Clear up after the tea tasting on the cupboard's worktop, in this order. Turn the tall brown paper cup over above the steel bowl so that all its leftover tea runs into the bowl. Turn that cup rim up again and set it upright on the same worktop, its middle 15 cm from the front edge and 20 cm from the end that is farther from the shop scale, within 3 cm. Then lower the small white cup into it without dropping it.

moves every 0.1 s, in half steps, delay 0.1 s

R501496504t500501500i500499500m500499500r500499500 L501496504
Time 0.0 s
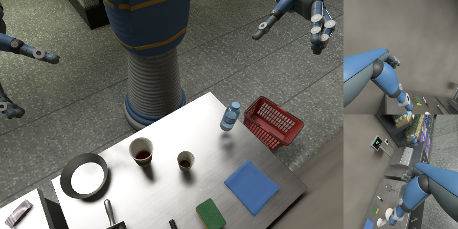C556 R407608346580548464443541429154t526483696i537667699m507668700r478668694e430488438 L597603397451544425434537565154t526517696i537333698m507332700r478331694e628524553

R505500506t500509502i500491501m500491500r500491500
R513508505496498498500t500511502i500488501m500488500r500488500
R527522508494494497500t500516501i500486501m500488500r500488500 L500498503
R542540510490492495500t500512500i500489500m500488500r500488500
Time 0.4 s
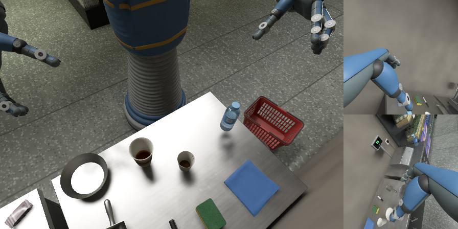C556 R408609347580547464444541428139t527492698i537656700m507658700r478658694e430488437 L597602397451544425434537565154t526517696i537333698m507332700r478331694e628524554

R559556514486492494500i500496500m500495500r500495500
R574572516483490491500i500497500m500495500r500495500e482550427
R583582516483492491500t500502500m500499500e487566412
R586588516481494491500t500508501i500495500m500498500r500497500e490578403
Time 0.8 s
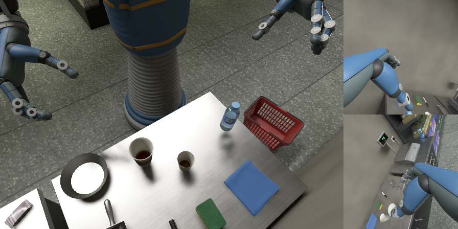C556 R420621348584541465450536421121t527502698i537648700m507649700r478650694e426494428 L597603397451544425434537565154t526517696i537333698m507332700r478331694e627524553

R587590515480500494500t500502500i500499500e498592404
R587592515480506494500t500506500i500497500m500497500e510604404
R587592512480512496500t500496499i500502500m500498500e524614408 L500496506
R587594509480516499500m500499500e536626412
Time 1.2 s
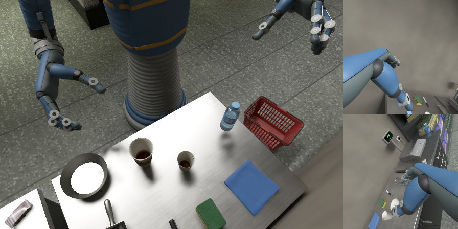C556 R437638350585533459450525417112t527508698i537645700m507647700r478648694e425511410 L597603397451544425434537565154t526517696i537333698m507332700r478331694e627524553

R583596505480520502500i500502500e547636421
R582598501480524505500e558644433
R577598495481526506500e563644447
R573596490483526508500e565636462
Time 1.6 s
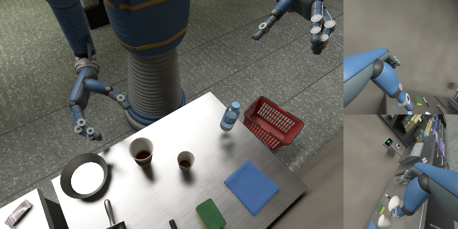C556 R453657348576528441437511423118t527503698i537647700m507647700r478648694e433537394 L597603397451544425434537565154t526517696i537333698m507332700r478331694e627524553

R561586487487524507500e563616477
R549574485491518505500e551592488
R536554486496510504500
R523536490500504503500
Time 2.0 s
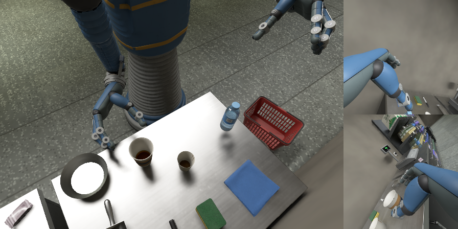C556 R463673344563525426424500435118t527503698i537647700m507647700r478648694e445562389 L597603397451544425434537565154t526517696i537333698m507332700r478331694e627524553

R512518495 L497496503
hold
hold
hold
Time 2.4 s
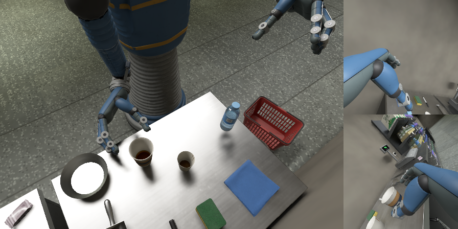C556 R465678343562525426423500436118t527503698i537647700m507647700r478648694e448567388 L597603397451544425434537565154t526517696i537333698m507332700r478331694e627524554

hold
hold
R499494501 L500496503
R497492503
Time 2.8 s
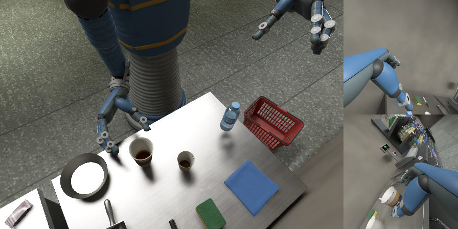C556 R465678343562526426424500435118t527503698i537647700m507647700r478648694e448566388 L597603397451544425434537565154t526517696i537333698m507332700r478331694e627524554

hold
R500496503
hold
hold
R504500496
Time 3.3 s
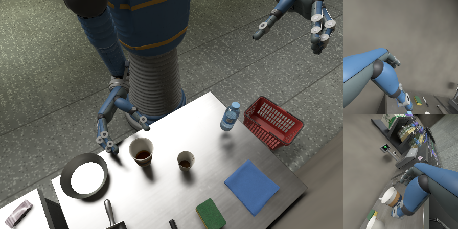C556 R465677343562526426424500435118t527503698i537647700m507647700r478648694e447566388 L597603397451544425434537565154t526517696i537333698m507332700r478331694e627524554

R510504488t500506500i500497500m500496500r500496500
R521510475t500507500i500490500m500495500r500495500
R531514466t500507500m500495500r500495500
R539514456t500505500i500496500m500495500r500495500
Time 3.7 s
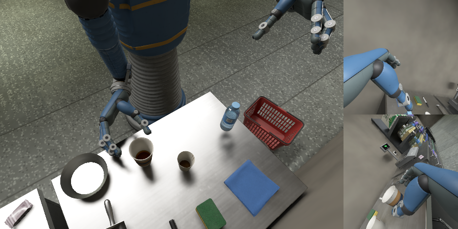C556 R468679339563525426424500435107t527509698i537640700m507643700r478644694e448567388 L597603397451544425434537565154t526517696i537333698m507332700r478331694e627524554

R540510455501502501500i500498500m500495500r500495500
R534506460m500499500
R528502471t500508501i500495500m500499500
R516500482t500501500i500499500m500498500
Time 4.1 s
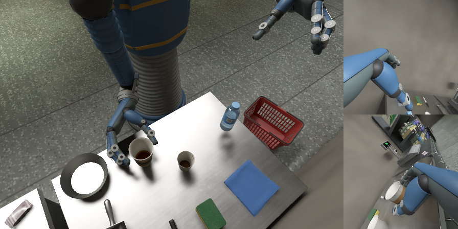C556 R475682330562525426423500436100t527512698i537637700m507639700r478638694e450568389 L597603397451544425434537565154t526517696i537333698m507332700r478331694e627524554

R509496489i500501500m500498500
hold
R501496499
Rt500499500
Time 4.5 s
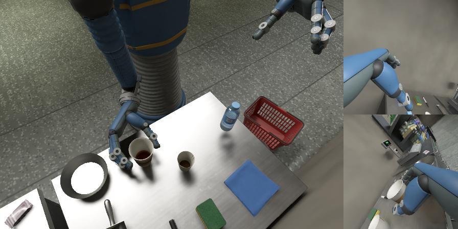C556 R477682328562526426423500436098t527513698i537637700m507637700r478638694e450567389 L597603397451544425434537565154t526517696i537333698m507332700r478331694e627524554

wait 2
Rt500506500i500496500m500495500r500495500
hold
Ri500496500m500495500r500495500
Rt500504500i500496500m500495500r500495500
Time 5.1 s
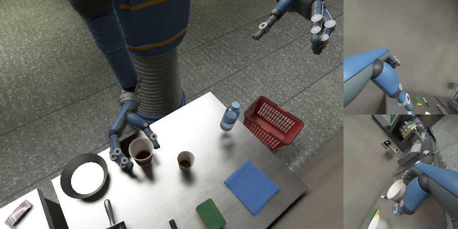C556 R477682328562526426423500436091t527517698i537634700m507634700r478634694e450567389 L597603397451544425434537565154t526517696i537333698m507332700r478331694e627524554

Rt500504500i500495500m500495500r500495500
Rt500504500i500495500m500495500r500495500
Rt500504500i500495500m500495500r500495500
Rt500504500i500495500m500495500r500495500
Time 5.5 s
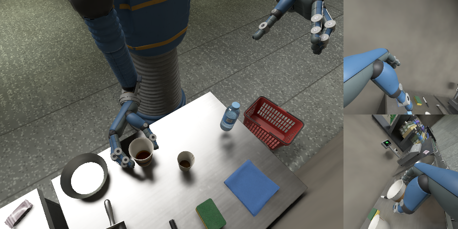C556 R477682328562526426423500436081t527522698i537629700m507628700r478629694e450567389 L597603397451544425434537565154t526517696i537333698m507332700r478331694e627524554

Ri500495500m500495500r500495500
Rt500504500i500495500m500495500r500495500
Rt500499500i500500499m500495500r500495500
Rt500501500i500499500m499500500r500495500
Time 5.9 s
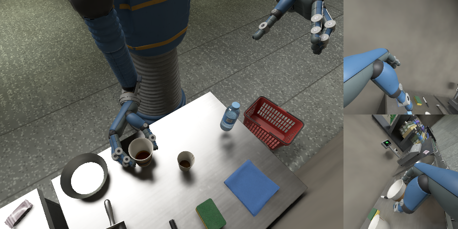C556 R477682328562526426423500436073t527524698i537624700m507622700r478623694e450567389 L597603397451544425434537565154t526517696i537333698m507332700r478331694e627524554

Rt500504500i500497500
Rt500509500i500495500m500500499
Rt500508499m501498499
Rt500508499i500495499m501497499r500498500
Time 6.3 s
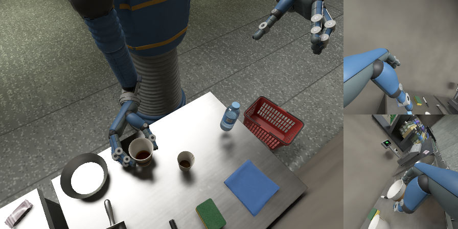C556 R477682328562526426423500436072t527525698i537623700m507622700r478618694e450567389 L597603397451544425434537565154t526517696i537333698m507332700r478331694e627524554

Ri500494499m500497500
hold
hold
R498490504
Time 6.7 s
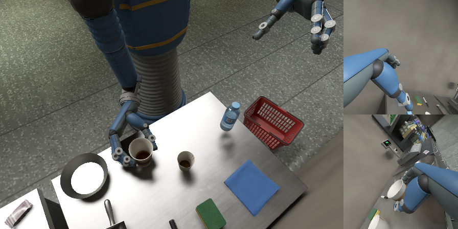C556 R477682328562526426423500436069t527526698i537622700m507620699r478617694e450567389 L597603397451544425434537565154t526517696i537333698m507332700r478331694e627524554

R497482503
R493466501
R485454498e494460505
R468442497500502503500
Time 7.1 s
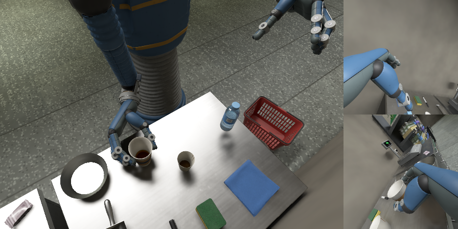C556 R477679328562526426423500436068t526527698i537621699m507620700r478616694e450564389 L597603397451544425434537565154t526517696i537333698m507332700r478331694e627524554

R452436492497506506500
R433438489498508510500
R419446485497512514500
R405458482496514517500t501507500i500495500m500498500r500499500
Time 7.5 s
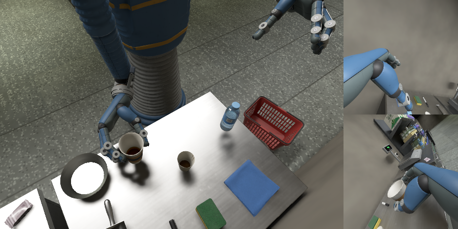C556 R468668326559528424421497438067t526527698i537621699m507619699r478616694e445553391 L597603397451544425434537565154t526517696i537333698m507332700r478331694e628524554

R396470482494518520500
R392482480493520522500e490498498
R390488478493522522500
R390492478495522524500
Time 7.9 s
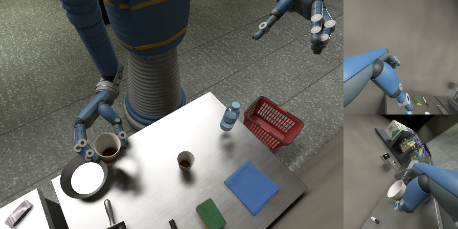C556 R448663322547534418417486446066t527528698i537621700m507619700r478616694e439547391 L597603397451544425434537565154t526517696i537333698m507332700r478331694e628524554

R389494480495522524500
R389498483495522524500
R390500481495522524500
R395502480495522524500t501507499i500494499m500496499r500499500
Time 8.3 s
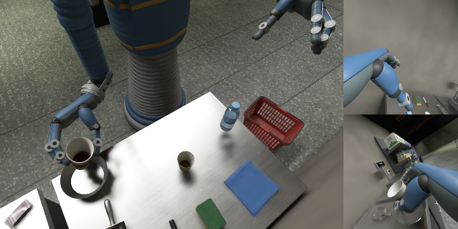C556 R426663318530538413414471458066t527528698i537621700m507619700r478616694e436548390 L597603397451544425434537565154t526517696i537333698m507332700r478331694e627524554

R402502482495520521500e495534488
R416502485495518518500e499532490
R433500489498516515500
R455500492498512513500
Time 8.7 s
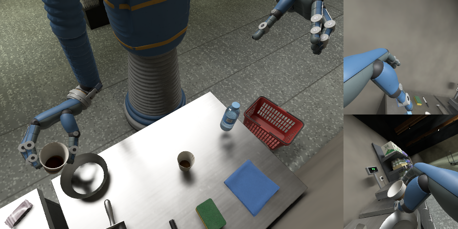C556 R406664314515538409415458469064t527528698i537620700m507618699r478615694e434553388 L597603397451544425434537565154t526517696i537333698m507332700r478331694e627524554

R470498497498508507500
R486498499
hold
hold
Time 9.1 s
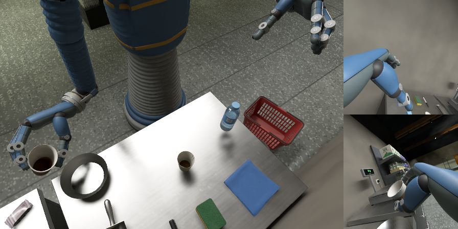C556 R399664312508538408416453474064t527529698i537619699m507617699r478615694e433556387 L597603397451544425434537565154t526517696i537333698m507332700r478331694e627524554

hold
hold
hold
hold
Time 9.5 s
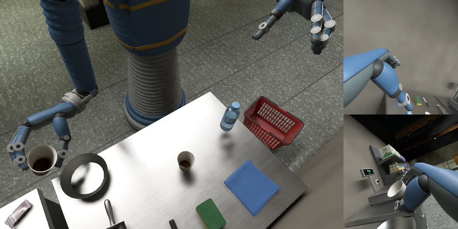C556 R398664312507538408416453474064t527529698i537619699m507617699r478615694e433556387 L597603397451544425434537565154t526517696i537333698m507332700r478331694e628524554

R501494504
hold
hold
hold
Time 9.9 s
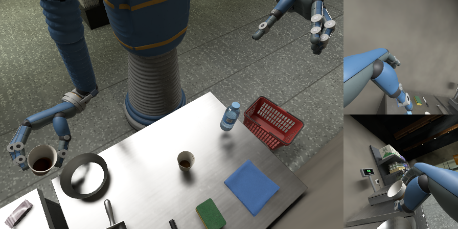C556 R399664312507538408416453474063t527529698i537619699m507617699r478615694e433556387 L597603397451544425434537565154t526517696i537333698m507332700r478331694e628524554

R503496503500500506500
R504496502500500511500
R506498500501498518500
R508500500500496527500
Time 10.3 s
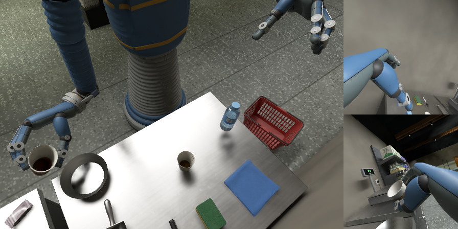C556 R399664312506539408417451474063t527529698i537619699m507617699r478615694e434557387 L597603397451544425434537565154t526517696i537333698m507332700r478331694e627524554

R510500499501494534500
R514502498501494540500
R516504496504492540500
R514504498505490541500
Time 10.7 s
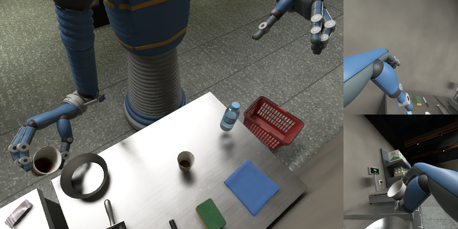C556 R400665311501541409430435470063t527529698i537619699m507617699r478615694e442562388 L597603397451544425434537565154t526517696i537333698m507332700r478331694e627524554

R511502498508490539500
R511500498510490537500
R513496499509490533500
R510496499510490532500
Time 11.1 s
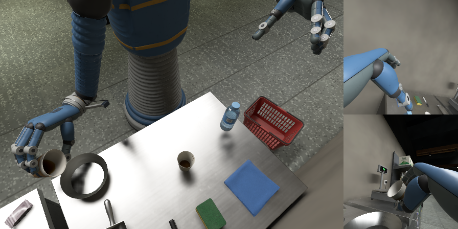C556 R403667310496546411452421461063t527529698i537619699m507617699r478615694e451568389 L597603397451544425434537565154t526517696i537333698m507332700r478331694e627524554

R510494499509490530500
R510492499509492530500
R511492500509494530500
R513494502509494530500
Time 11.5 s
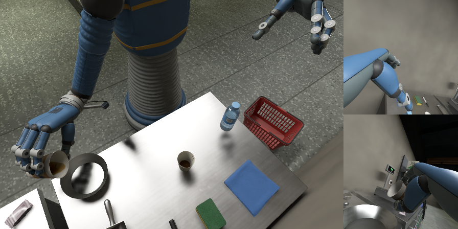C556 R404667310492551414473416453063t527529698i537619699m507617699r478615694e457569391 L597603397451544425434537565154t526517696i537333698m507332700r478331694e627524554

R514494501509494530500
R514494501507496529500
R516494499507496529500
R517496501507496529500e550510525
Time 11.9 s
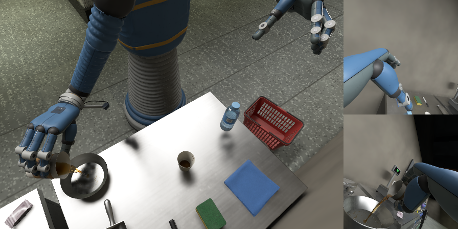C556 R406667309485554417492416447063t527529698i537619699m507617699r478615694e465569395 L597603397451544425434537565154t526517696i537333698m507332700r478331694e627524554

R517496501507496531500e547516525
R517496504506496533500
R520496504501496534500
R521496502498496537500
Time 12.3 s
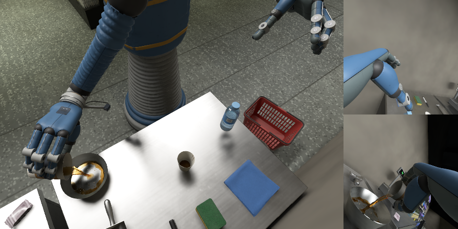C556 R409667309476555420511419442063t527529698i537619699m507617699r478615694e473571399 L597603397451544425434537565154t526517696i537333698m507332700r478331694e627524554

R521498502497496538500
R521496502496496539500
R522494504494496541500
R522492504493494542500
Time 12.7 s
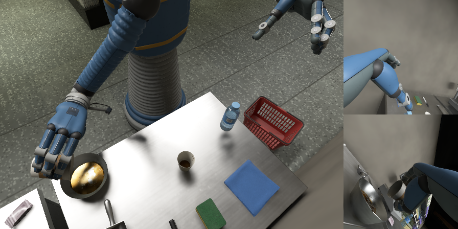C556 R412667309466547419533425443063t527529698i537619699m507617699r478615694e481577404 L597603397451544425434537565154t526517696i537333698m507332700r478331694e627524554

R522484504491494544500
R521480505493494542500
R522474507491494541500
R522470507491494541500
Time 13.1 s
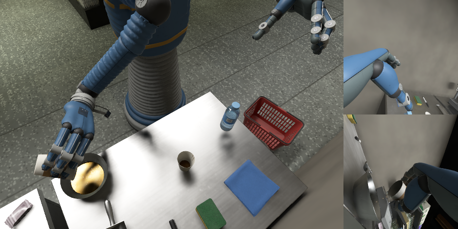C556 R416664309457532415555435448063t527529698i537619699m507617699r478615694e489585409 L597603397451544425434537565154t526517696i537333698m507332700r478331694e627524554

R521470505490494542500e519516518
R520472506490494542500e508512509
R517472506490494542500
R517476506491494541500e509514510
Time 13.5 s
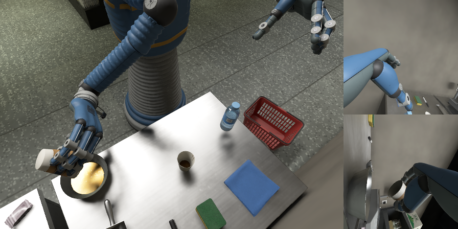C556 R421658310454515412574451453063t527529698i537619699m507617699r478615694e493588413 L597603397451544425434537565154t526517696i537333698m507332700r478331694e627524554

R518478505490494542500e504508504
R515482505488494541500
R513488505490494536500
R511492506492494529500
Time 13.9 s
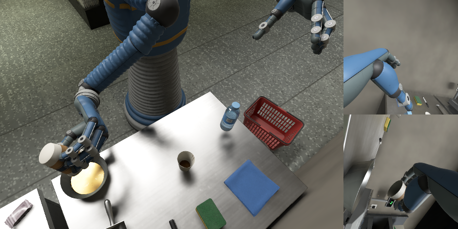C556 R424653310456496410587472459063t527529698i537619699m507617699r478615694e495591415 L597602397451544425434537565154t526517696i537333698m507332700r478331694e627524554

R508492506493496522500
R504494504495498515500
hold
hold
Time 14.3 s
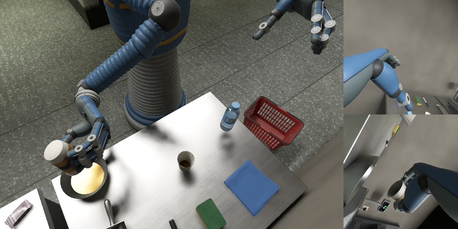C556 R426651311460485409591485462063t527529698i537619699m507617699r478615694e497596418 L597603397451544425434537565154t526517696i537333698m507332700r478331694e627524554

hold
hold
hold
hold
